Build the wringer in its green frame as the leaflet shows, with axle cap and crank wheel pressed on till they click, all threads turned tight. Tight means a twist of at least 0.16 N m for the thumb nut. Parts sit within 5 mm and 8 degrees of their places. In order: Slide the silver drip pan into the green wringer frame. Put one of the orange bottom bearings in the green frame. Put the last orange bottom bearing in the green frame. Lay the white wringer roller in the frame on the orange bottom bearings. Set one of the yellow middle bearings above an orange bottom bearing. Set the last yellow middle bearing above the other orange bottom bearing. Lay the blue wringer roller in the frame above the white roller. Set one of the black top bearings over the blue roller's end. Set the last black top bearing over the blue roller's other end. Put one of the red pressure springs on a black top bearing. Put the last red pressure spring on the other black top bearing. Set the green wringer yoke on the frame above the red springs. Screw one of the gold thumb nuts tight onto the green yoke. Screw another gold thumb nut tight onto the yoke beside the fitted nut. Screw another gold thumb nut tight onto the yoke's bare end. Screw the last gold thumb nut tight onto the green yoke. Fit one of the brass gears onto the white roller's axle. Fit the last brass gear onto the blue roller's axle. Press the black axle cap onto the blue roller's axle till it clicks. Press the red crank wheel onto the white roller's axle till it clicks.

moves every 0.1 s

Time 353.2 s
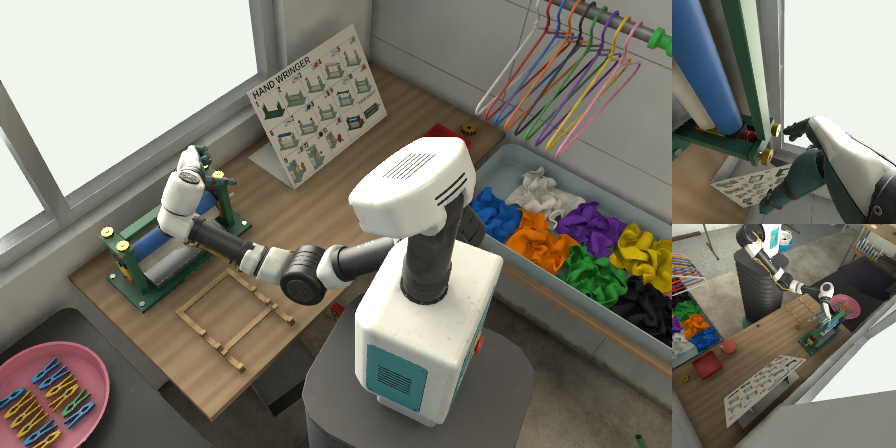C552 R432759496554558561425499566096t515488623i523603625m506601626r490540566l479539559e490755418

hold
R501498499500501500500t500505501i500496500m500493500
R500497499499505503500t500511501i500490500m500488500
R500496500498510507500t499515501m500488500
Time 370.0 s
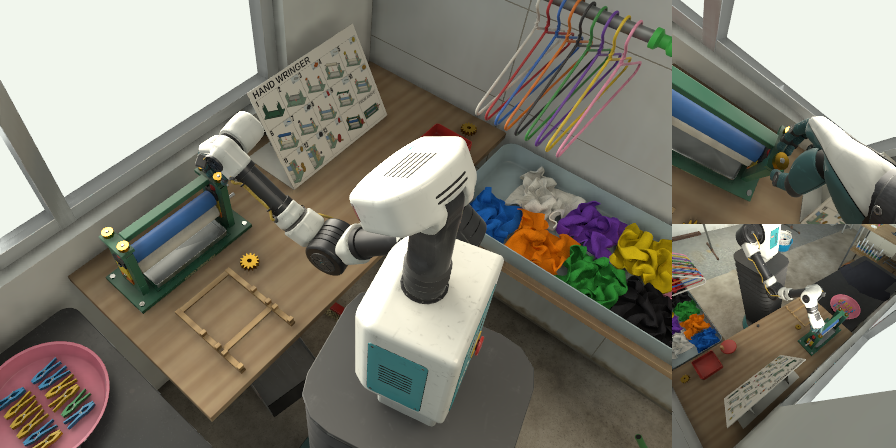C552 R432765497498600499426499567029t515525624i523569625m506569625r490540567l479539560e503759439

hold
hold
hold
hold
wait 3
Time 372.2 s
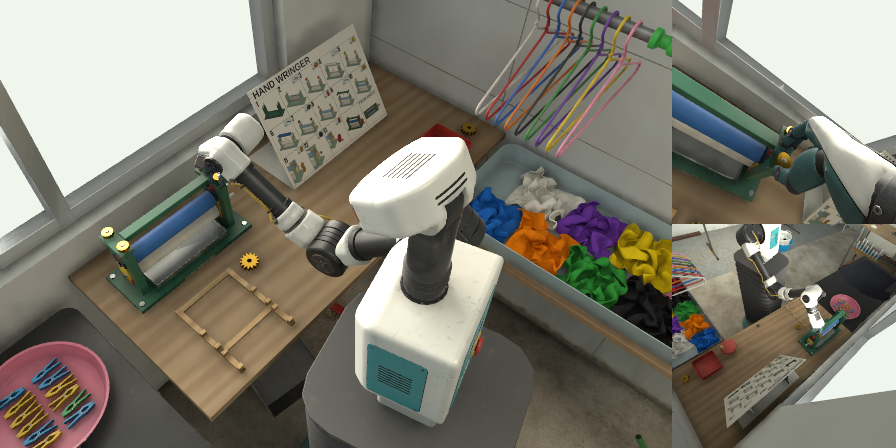C552 R432765497498600499430499571017t514531624i523560625m507565625r490540560l479540555e503760439

R501498499500534499500t505536482l500500498
R500499500501545499500t506535483i497483493m498480491r500501497l500501498
R501499500501552499500t508534484i497484494m498480491l500501498
R502499500500555499500t510533485i498486494m498480491
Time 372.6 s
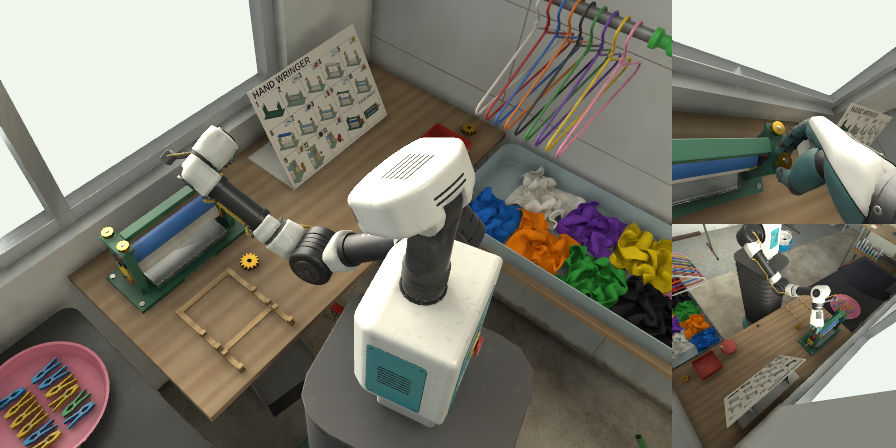C552 R431765497498600500485500599015t512532623i523558624m507567625r490541557l478541552e495756431

R502498500500550500500t512531487i498487495m499481492r499501499l500501499
R504498500501542499500t508529488i498490496m498480491
R506498498500530499500t501524490i498492497m498477490r500502499
R507498496500515499500t496514493i498492497m499482493
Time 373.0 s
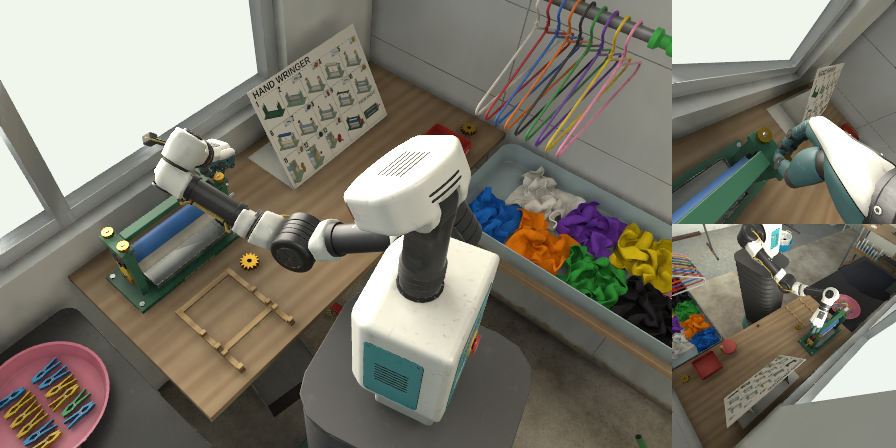C552 R430765498497600502535499594000t523546619i523554623m506565625r490542556l478542551e487745432

R506498494500505499500t496512495i498491497m499484494
Rt495511495i499492497m499485494
Rt495507497i499493497m498487495
Rt495503499i499495498m499490497
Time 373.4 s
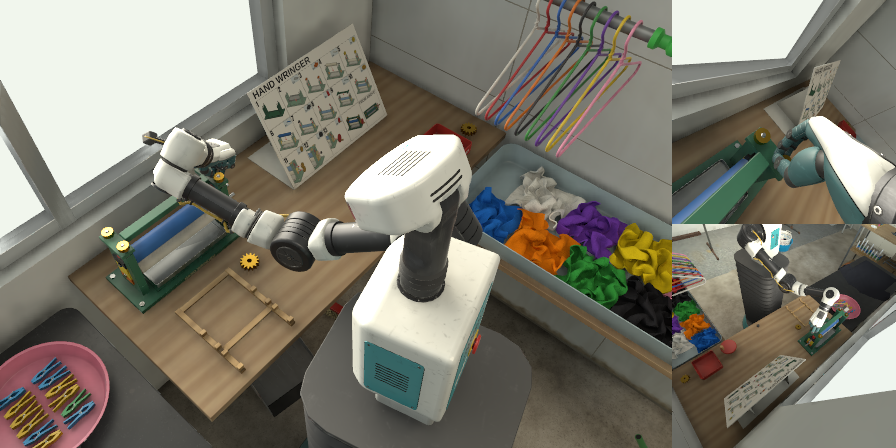C552 R430765498498600502536499593000t524546620i524555624m507565626r490543556l478542551e486745432

Rt498501499i499498499m500497499
Rt499499500i499500500m500501500
Rt498497500i499502499m500503499
Rt497494501i499503499m500504499
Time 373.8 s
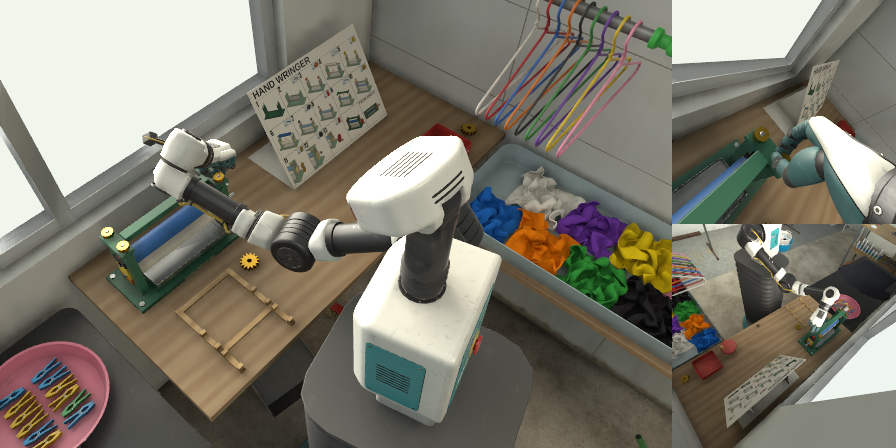C552 R431765498498600502537499593004t527545619i523560625m507569626r490543556l478542551e486745431

Rt492480504i500512500m500509499r500500503l501498502
Rt488474505i500513500r500499504l500498505
Rt486473504i500513500m499502500r500498507l501498505
Rt492488502i500504500m499496500r499499504l500499502
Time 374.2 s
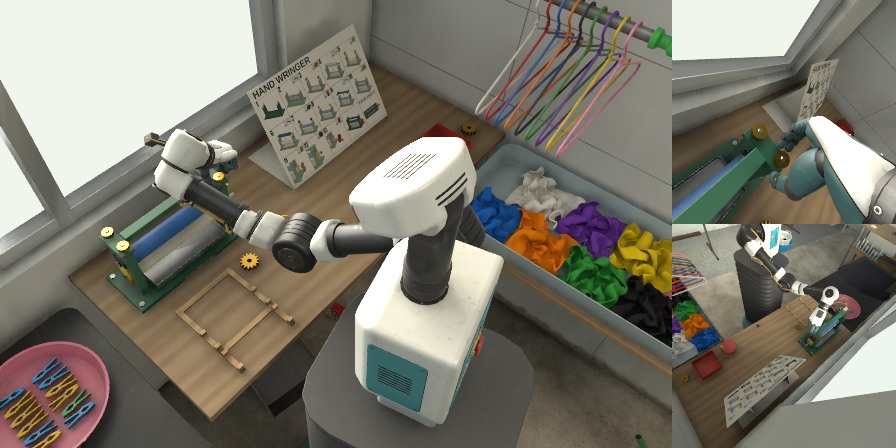C552 R432765497499600502537499593041t514518624i523574625m506575625r490541562l479539556e486745431

Rt499500501i500499501r499501503l500500502
Rt502505500i500497501r500500502l500500502
Rr500500502
Rl501500502
Rt500501500r500499501
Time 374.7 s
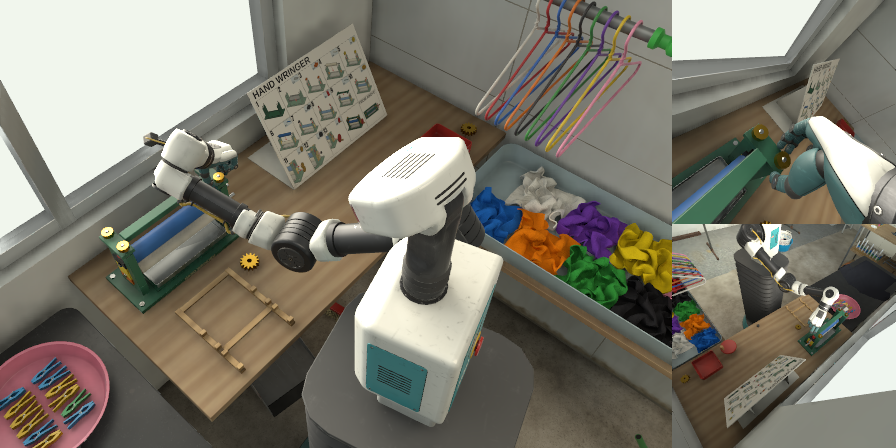C552 R431765497499600502537499593035t515522624i523572626m506572625r490541565l479539559e486745432

Rr500499501
Rr500499501l500500501
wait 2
R501497499500488500500
R502496498500473500500
R502497498500460500500
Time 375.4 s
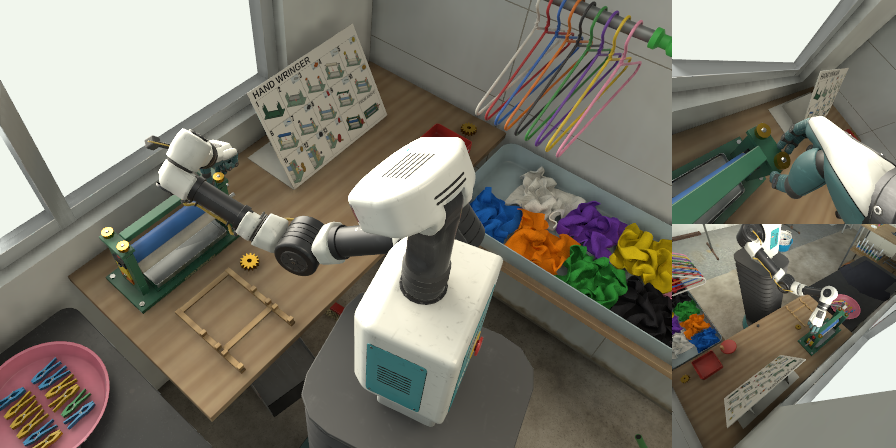C552 R432765497499600501520499598035t515522624i523572626m506572625r490540566l479539560e489749431

R502498498500451500500
R502499499500447500500
R502499499500448500500
R501499499500455501500
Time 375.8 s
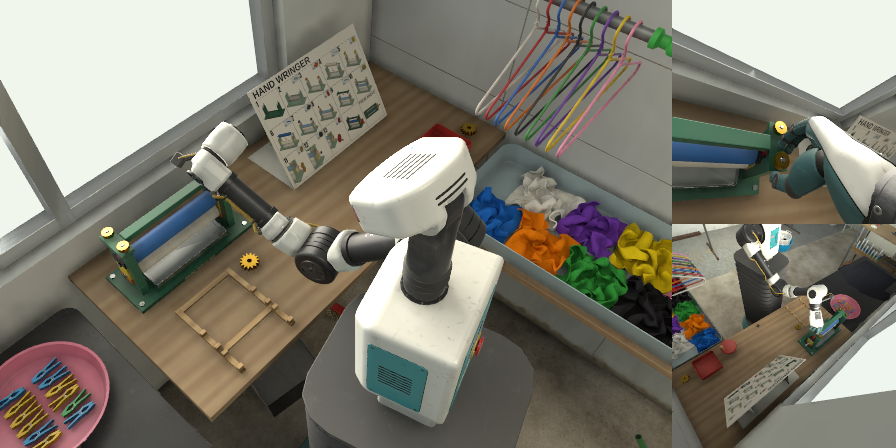C552 R432765497499600500451500587035t515522624i523572626m506572625r490540566l479539560e499758434

R501499498500465501500
R501499498500479500500
R500499498500492500500
hold
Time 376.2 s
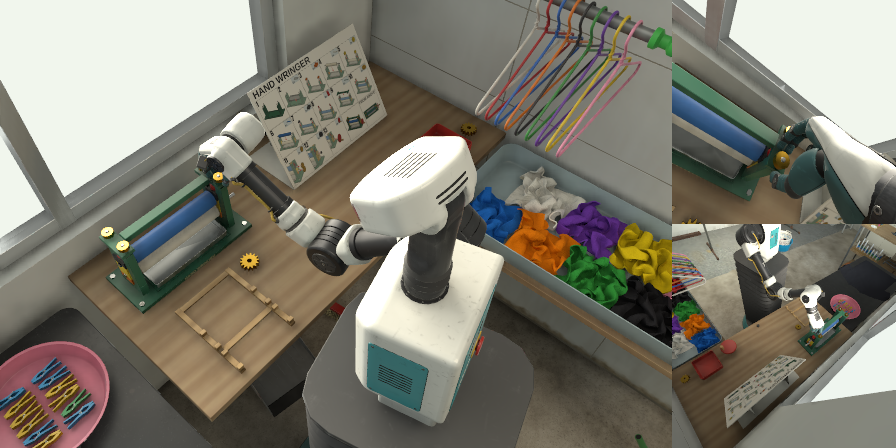C552 R432765497498600499425499566034t515522624i523572626m506571625r490540566l479539560e503760439

hold
hold
R501498499
Rt500505500i500493500m500494500
Rt500504500i500495500m500496500
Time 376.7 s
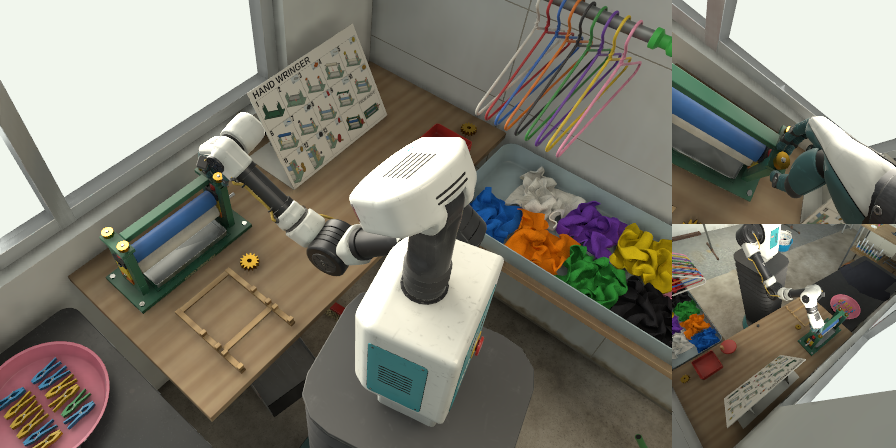C552 R432765497498600499425499567029t515525624i523568626m506568625r490540566l479539560e504760440

Rt501511498i500494498m500495498r500500499l500500499
Rt502525492i499487496m500489495r500500497l501500497
Rt504536484i498482493m499482492
Rt504536483i498482493m499482492r500500497l501501497
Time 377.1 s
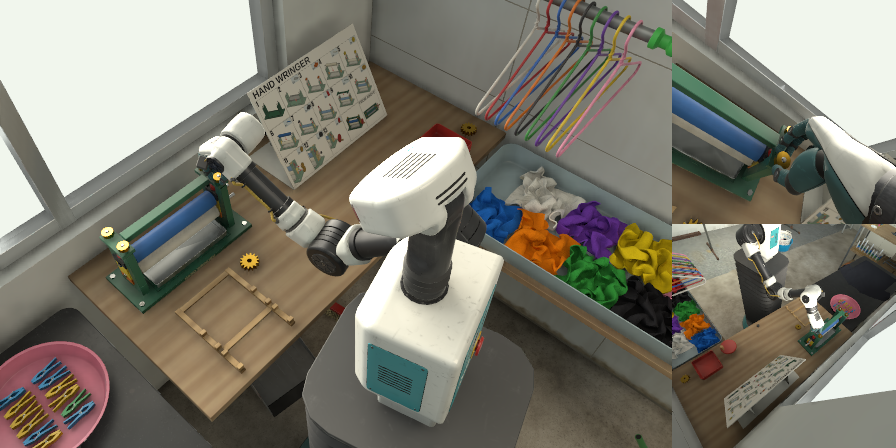C552 R432765497498600499425499567017t516532623i524562624m505565624r490540563l479539557e504760439

Ri497483494m499482493r500500497l501500497
Rm500481492l500500498
R501498499500502500500r500500497l500500498
R501498500500513500500l500500498
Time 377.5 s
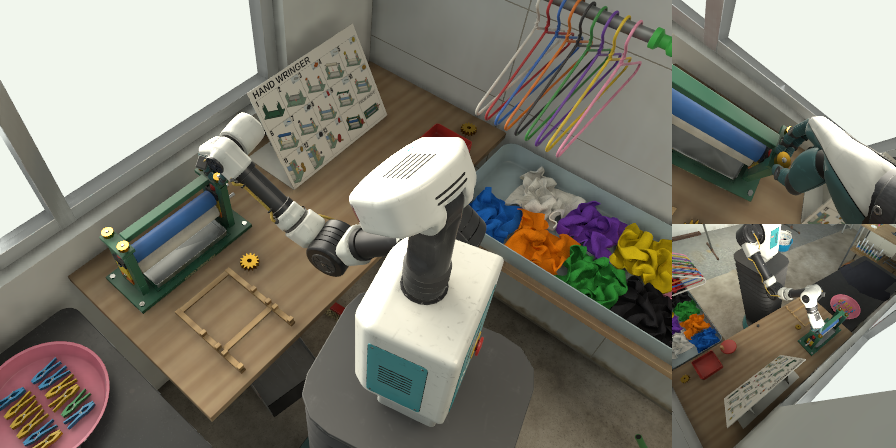C552 R432765497498600499427499569017t516532623i523562624m505565624r490540560l479540554e503760439

R500498499500526500500t503535483r500501497l500501498
R500498499500540499500
R500499500500549499500
R501498501501554499500t509535483i498487494m499479490r500501499l500501499
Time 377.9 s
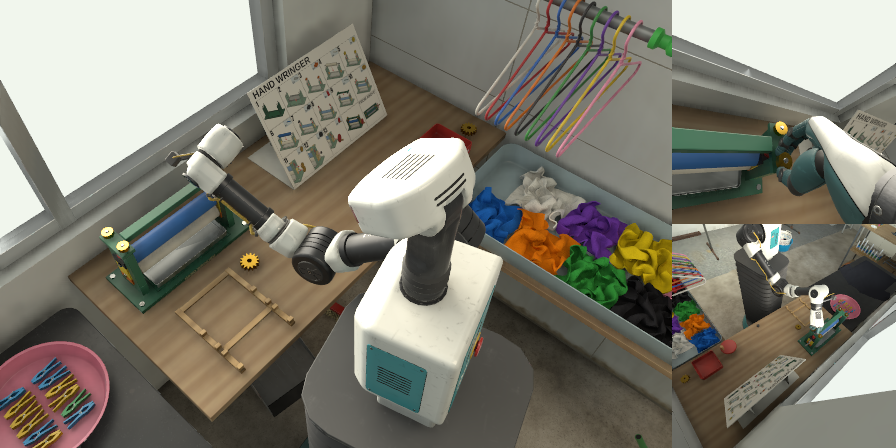C552 R431765496498600499475500597015t507533622i523558624m507568625r490541557l479540552e496757432

R502498501501554499500t513535483i498488495m499478490
R503498500501547499500t517535484i498490496m499477490r500501499l500501499
R504498500500538499500t520534483m499476489r499501499
R504498499500522500500
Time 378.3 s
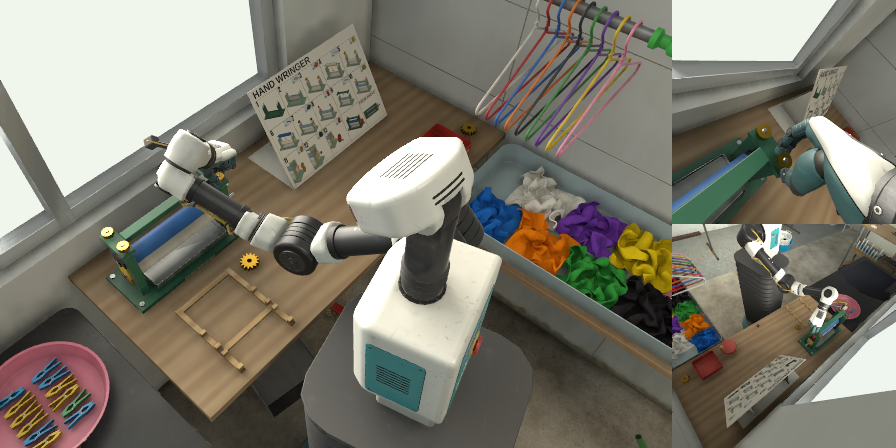C552 R431765497498600501533499594014t504533622i525557623m511567625r490542556l478542551e487747431

R504498498500510500500t523533484m496477489r500501499
R504498498t518533484i497491496
Rt517532485
Rt498526487i497488495m498477491
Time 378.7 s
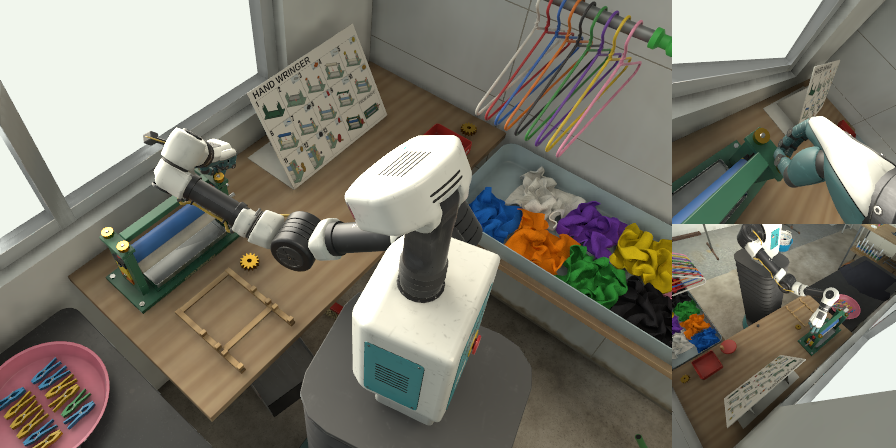C552 R431766499498600502537499593000t526551616i523556623m506562624r490543556l478542551e487745432

Rt494512495i498489496m499483493
Rt495508497i498491497m499487495r500500501
Rt493494503i499500500m499496498r500500503l501499503
Rt490477507i500510501m499505500r500498508l501497505
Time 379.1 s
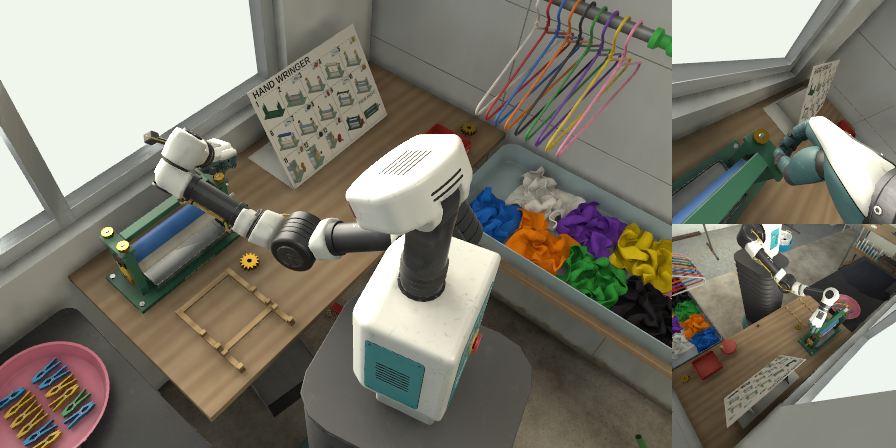C552 R431765499498600502537499593000t527552617i523559624m507563625r490542558l479541553e487745432

Rt489471507i501513501m500509500r500499506l500498504
Rt487466508m499509501
Rt485464507m499505501r500500502l500500502
Rt485473502
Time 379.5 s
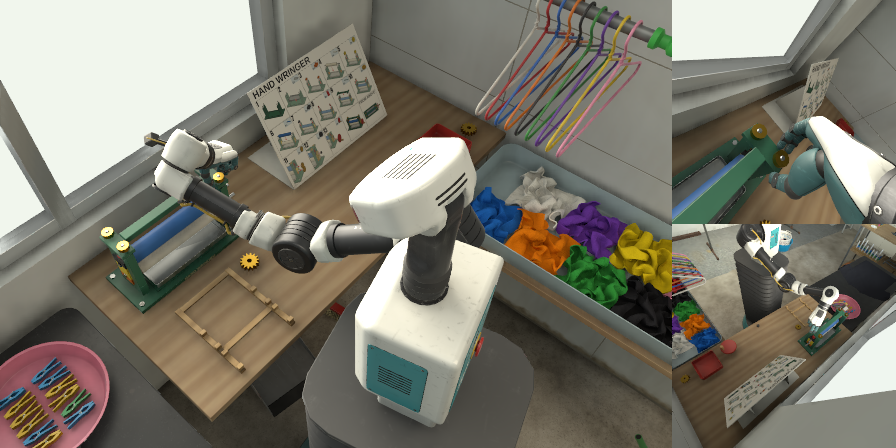C552 R432765497498600502537499593040t514517625i524571625m506572625r490541564l478539557e486745431

Rt497497500r500500502
Rt502508500r500500502l501500502
Rt504510500r500499501
Rt503506500r500499501
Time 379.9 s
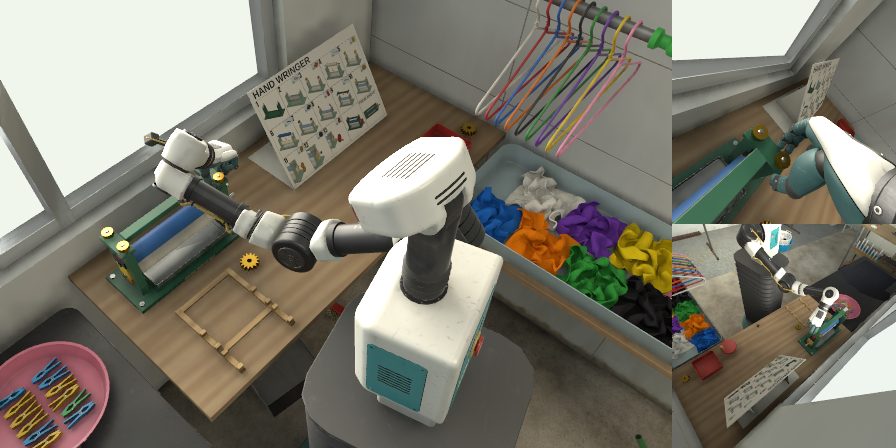C552 R432765497498600501537499593036t514520625i524571625m506572626r490541566l479539559e486745432

Rl500500501
hold
R501497498
R500492499
R500486499
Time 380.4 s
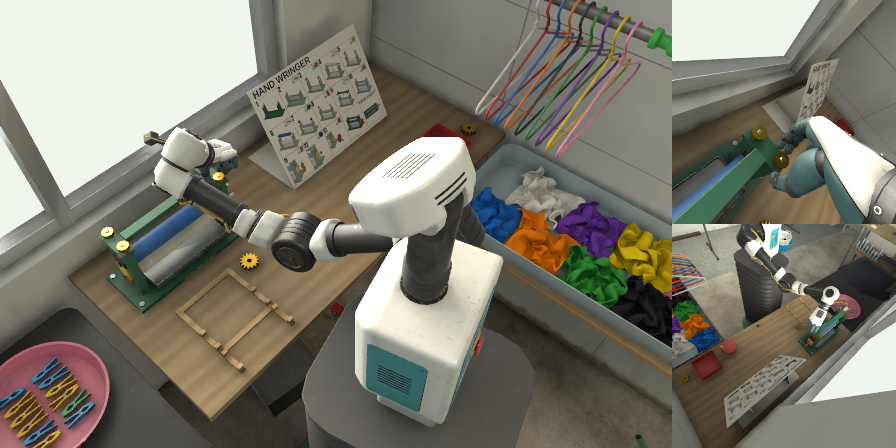C552 R432764497498600501537499593035t515522625i524571625m506572626r490540566l479539560e486745432

R500481499
R501481498
R501487498
hold
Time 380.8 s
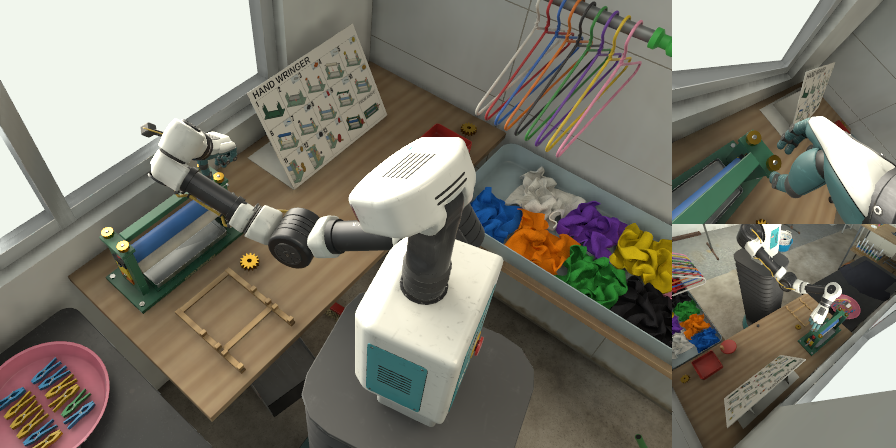C552 R432758497498600501537499593035t515522625i524571625m506572626r490540566l479539560e485742432

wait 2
Ri500502501m500499499
Rt500492501i499510502m500490494
Rt500480501i496522501m499476477
Rt500471499i494526499m500476463
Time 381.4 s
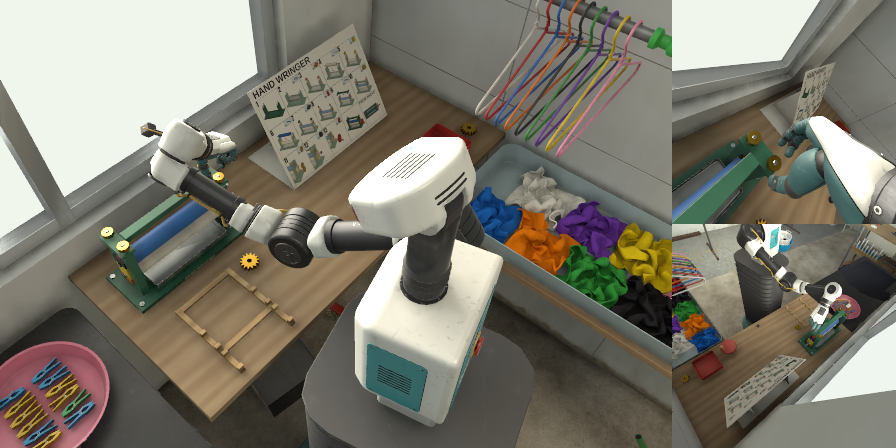C552 R432758497498600501537499593043t515513626i522583627m505559616r490540566l479539560e485742432

Rt500474497i494523497m500486463
Ri495513497m501495477
Rm501497490
Rm501499494
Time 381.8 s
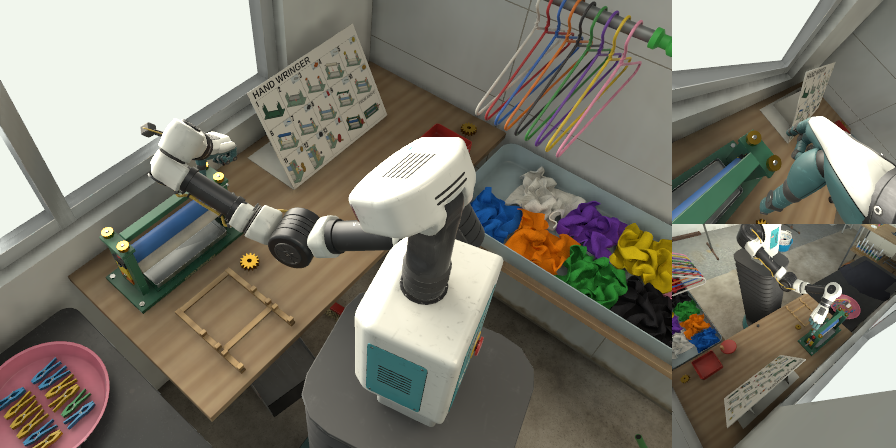C552 R432758497498600501537499593072t515488623i516606624m506543579r490540566l479539560e485742432

Rm500500495
R500497499499495500500t500517502i500488502
R500495498499487500500
R500494497498480501500t500514501i500487501
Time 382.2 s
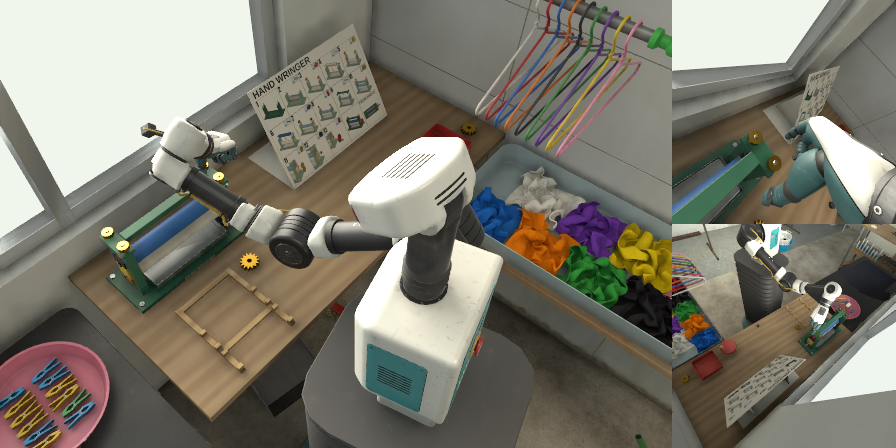C552 R431758497498600500529500596054t515501625i515596626m506543574r490540566l479539560e486743432

R500494496498475501500i500492500
R499493497498472502500t500508500i500489501m500500499r500500499l500500499
R499493496498470502500t500503500i500497500m500500501r499500500l501500500
R499494495498470503500t500504500i500496500m501500500l501500500
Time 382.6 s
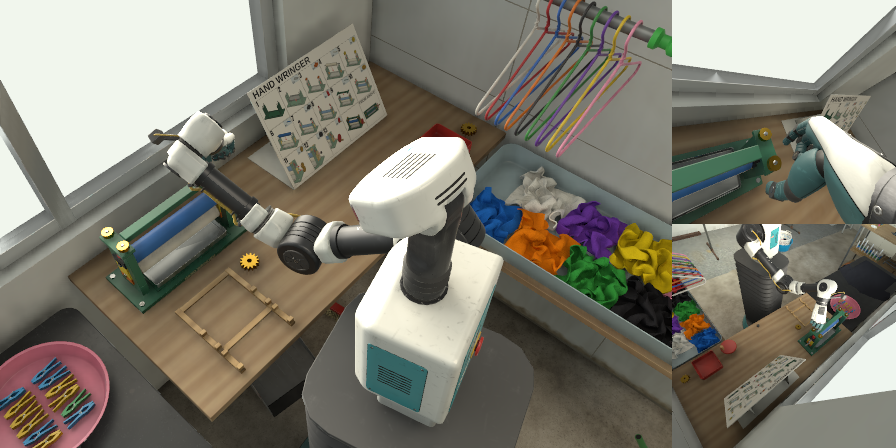C552 R431756496497600496492504600040t515509625i515585626m506543574r490540566l479539559e490749433

R500495494499470503500t501520498i501481498m500500498r500500498l500500498
R500496494500471503500t500504500i500497500m500500499r501500500l499500500
R500497494500471503500t500494500i500506500m500500501r500500501l500500501
R500498493501471504500
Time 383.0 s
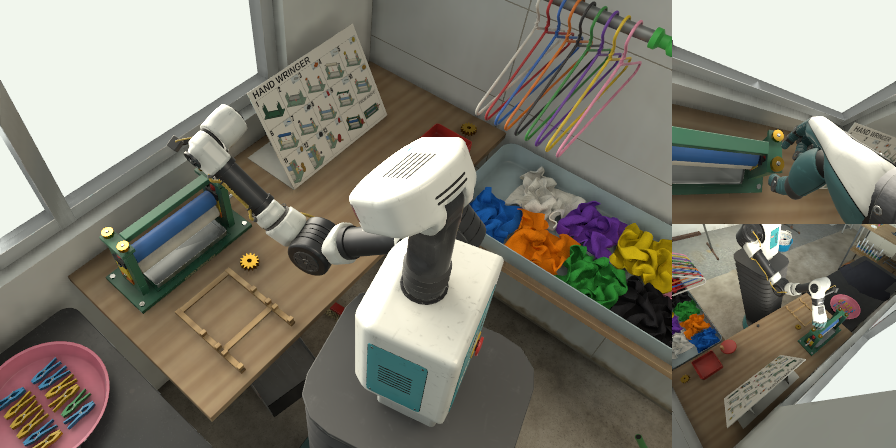C552 R431755494495600493451504587032t515515625i515580626m506543573r490540566l478539559e495753436

R501499492501471505500m500500501
R501500491502471504500
R502501491502471504500
R502503491503471505500
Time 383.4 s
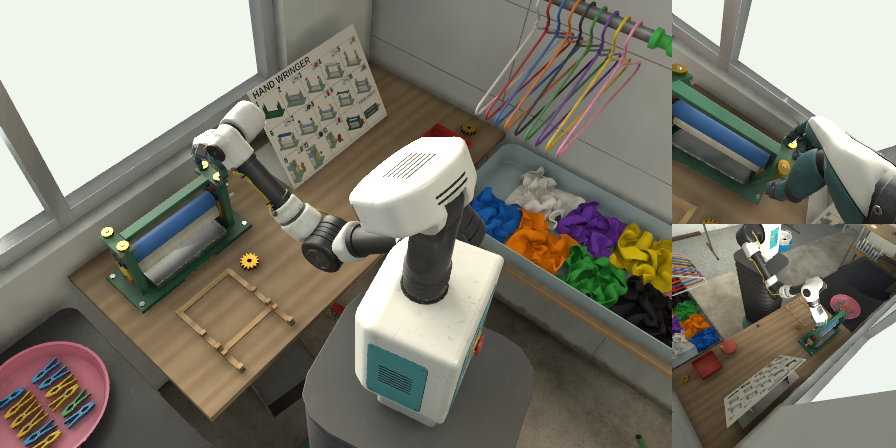C552 R431756491492599493420498560041t515508625i515585626m506543574r490540566l479539560e502758441

R502504490503472505500
R502504489504472506500
R503505489504471506500
R504507489505471506500
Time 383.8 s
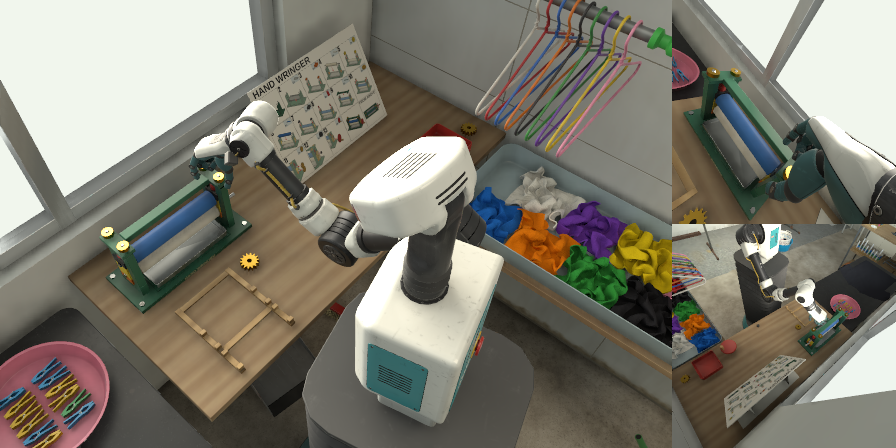C552 R431758487487599495403489522041t515508625i515585626m506543574r490540566l479539560e511761447

R505509489505472506500
R506511489506472507500
R506512489507473508500
R507514488507473508500
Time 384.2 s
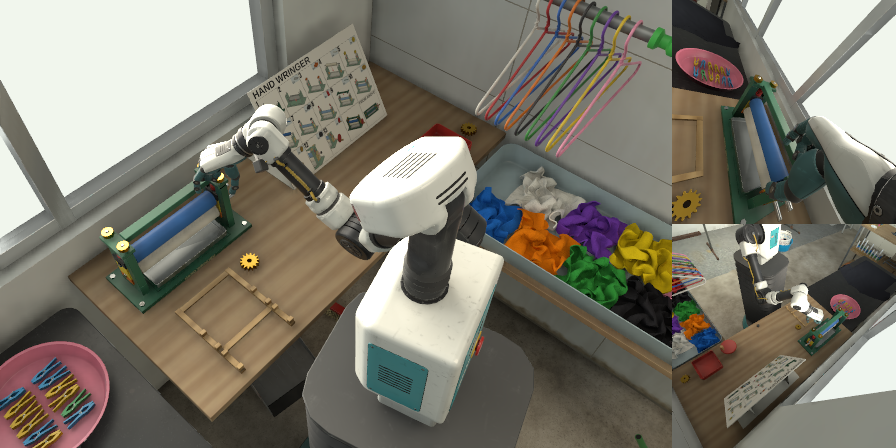C552 R433763483479598498404479481041t515508625i515585626m506543574r490540566l479539560e520763453

R508516488508473508500
R509519489508473509500
R509521489509474510500
R510522490510475511500
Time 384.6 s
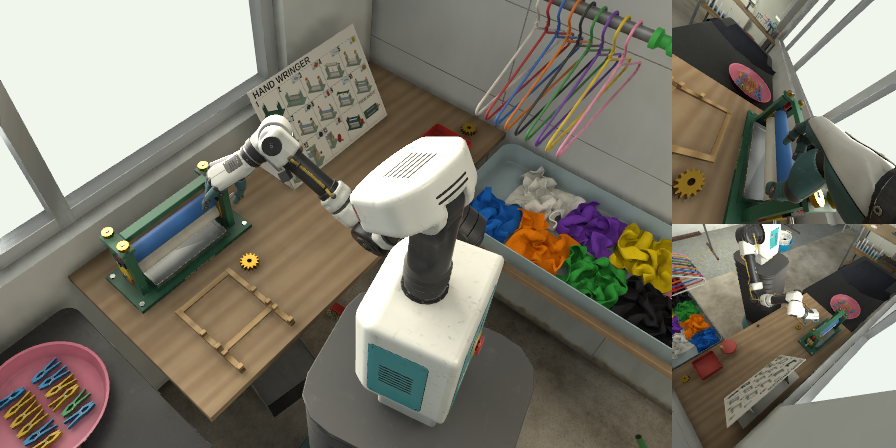C552 R436771479468595499421473445041t515508625i515585626m506543574r490540566l479539560e529765456

R511523489510475512500
R512524489510475513500
R512524489511476513500
R513524490512477514500
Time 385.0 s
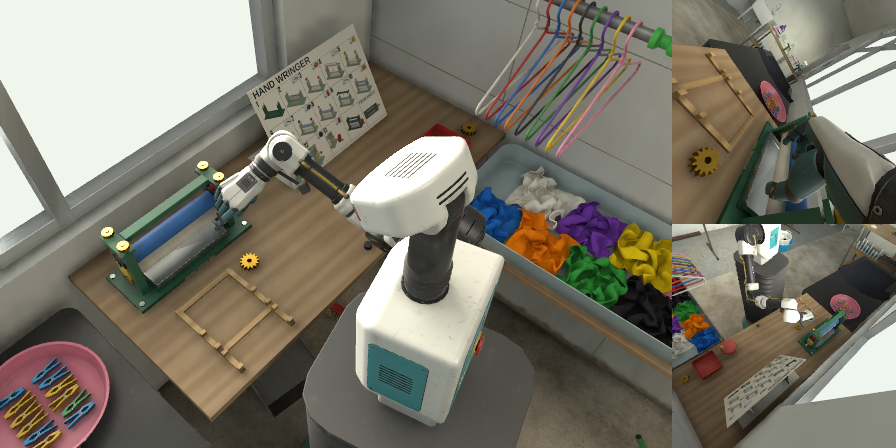C552 R440781475452588499451472418041t515508625i515585626m506543574r490540566l479539560e536766456

R513524490512477515500
R513524490512478516500
R513524490512479517500
R514525490512479518500
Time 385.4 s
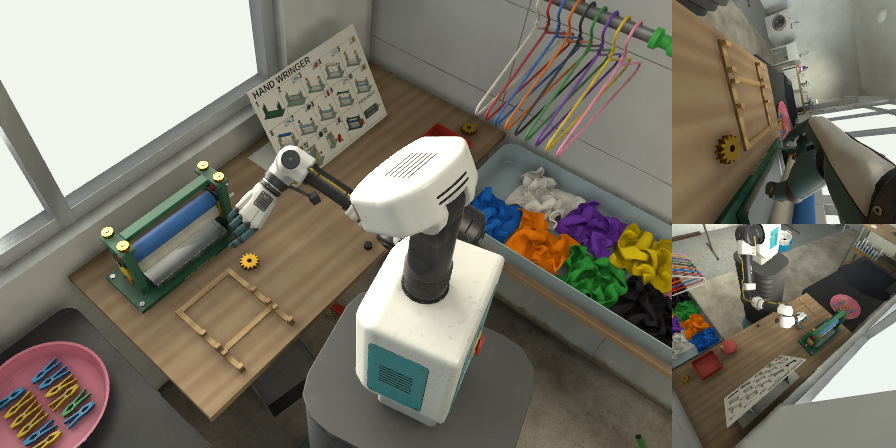C552 R445791472434575495485480403041t515508625i515585626m506543574r490540566l479539560e543768456

R514524491512480518500
R512523491512482518500
R511521492511484517500
R508514494507488512500
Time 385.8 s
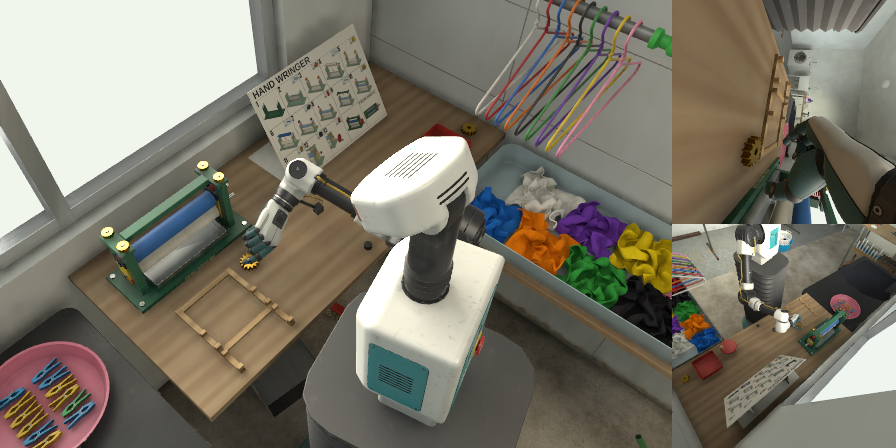C552 R449801468420558486513495401041t515508625i515585626m506543574r490540566l479539560e547770454

hold
R501500499
hold
hold
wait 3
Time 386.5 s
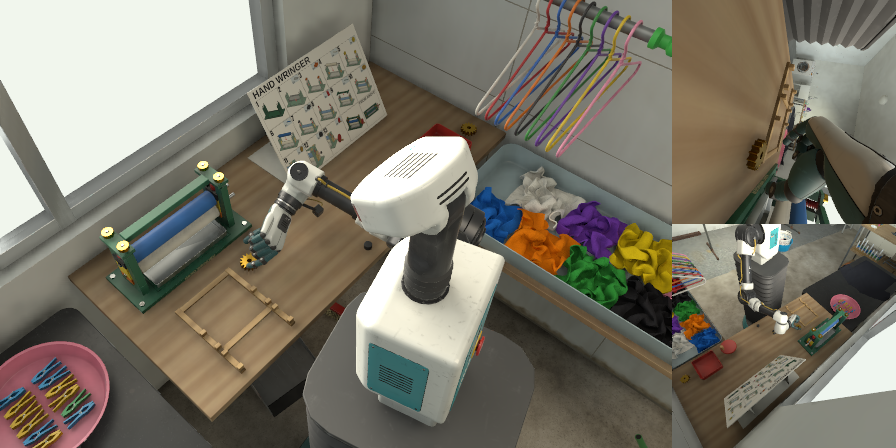C552 R450802468418555484519498402041t515508625i515585626m506543574r490540566l479539560e548770454

R500510498501500500500
R501522498502500501500
R501524499
R500517499
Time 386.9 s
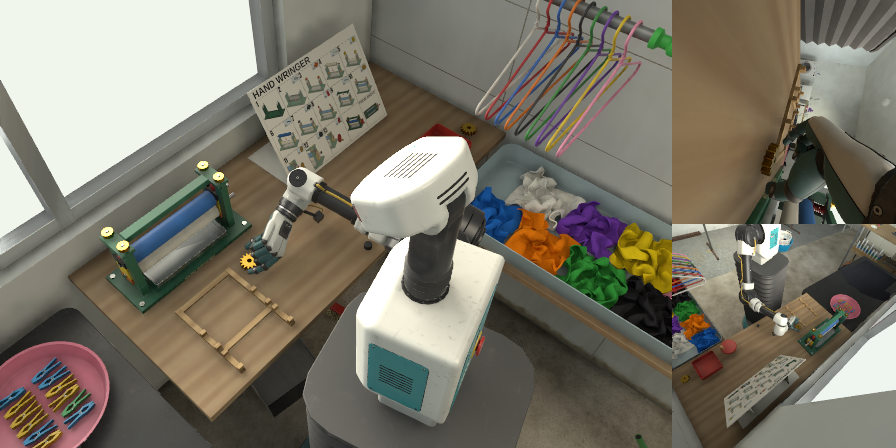C552 R450809467417554484519500402041t515508625i515585626m506543574r490540566l479539560e546771452

R500508499
hold
hold
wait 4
Rt500510500i500490500
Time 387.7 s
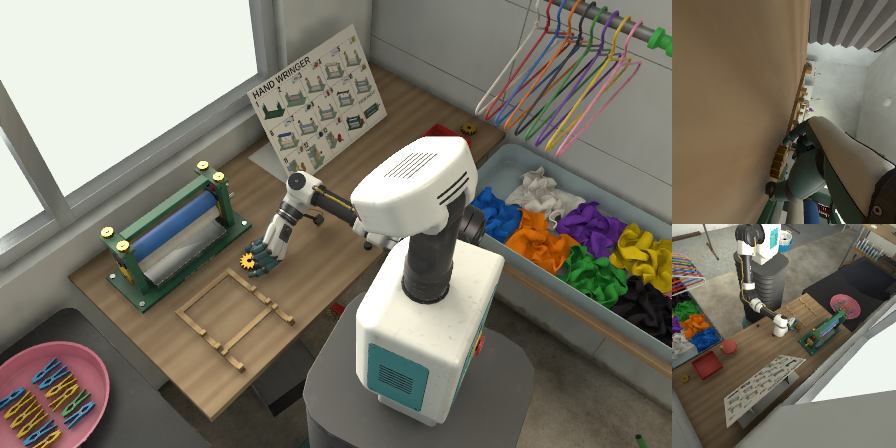C552 R450812467417554484519500402041t515508625i515585626m506543574r490540566l479539560e546772451

hold
Rt500510499i500490499
Rt500503499i500494499
Rt500502499i500494499r500500499
